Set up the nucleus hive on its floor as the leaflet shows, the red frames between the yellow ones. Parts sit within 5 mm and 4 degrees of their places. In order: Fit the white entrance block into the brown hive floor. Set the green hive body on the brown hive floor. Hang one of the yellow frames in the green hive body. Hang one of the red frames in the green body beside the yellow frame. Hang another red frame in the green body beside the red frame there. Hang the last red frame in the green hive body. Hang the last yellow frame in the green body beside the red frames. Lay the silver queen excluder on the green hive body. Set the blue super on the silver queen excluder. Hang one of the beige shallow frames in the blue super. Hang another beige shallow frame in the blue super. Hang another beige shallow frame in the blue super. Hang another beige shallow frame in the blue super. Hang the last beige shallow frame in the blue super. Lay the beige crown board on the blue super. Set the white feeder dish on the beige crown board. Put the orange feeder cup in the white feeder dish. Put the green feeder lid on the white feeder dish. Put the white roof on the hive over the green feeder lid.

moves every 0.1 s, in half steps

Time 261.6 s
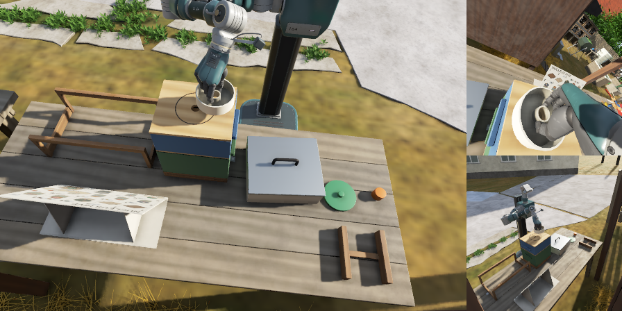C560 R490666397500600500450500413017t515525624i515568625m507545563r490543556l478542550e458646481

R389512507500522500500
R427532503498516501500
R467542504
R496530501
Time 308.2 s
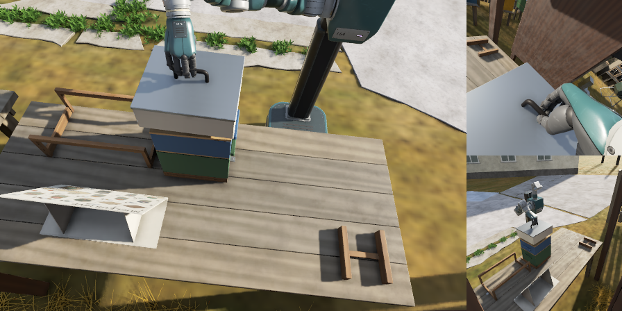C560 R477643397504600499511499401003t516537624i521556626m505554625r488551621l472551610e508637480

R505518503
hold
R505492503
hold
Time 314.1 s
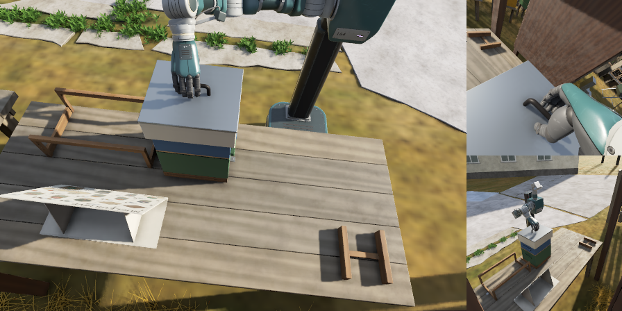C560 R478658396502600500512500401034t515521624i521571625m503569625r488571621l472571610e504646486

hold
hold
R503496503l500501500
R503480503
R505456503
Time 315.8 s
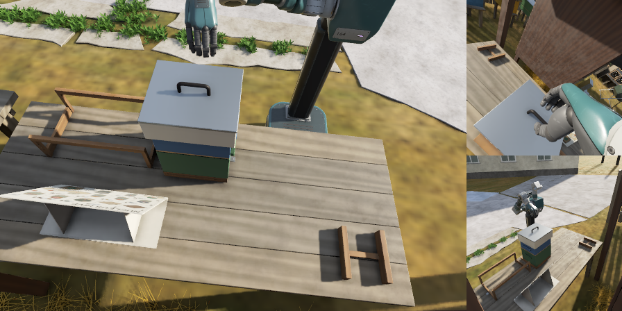C560 R490628406502600500512500401035t515521624i521572625m504572625r487573621l472575609e507634485

hold
hold
hold
hold
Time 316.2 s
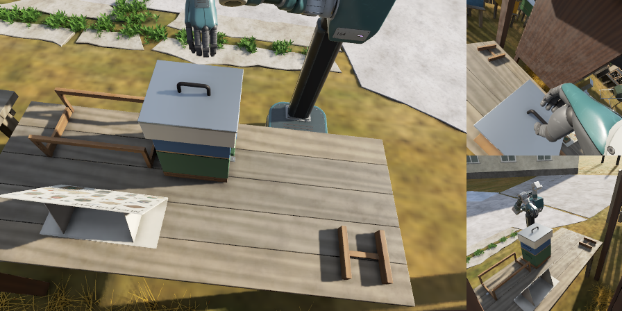C560 R490628406502600500512500401035t515521624i521572625m504572625r487573621l472575609e507634485

done
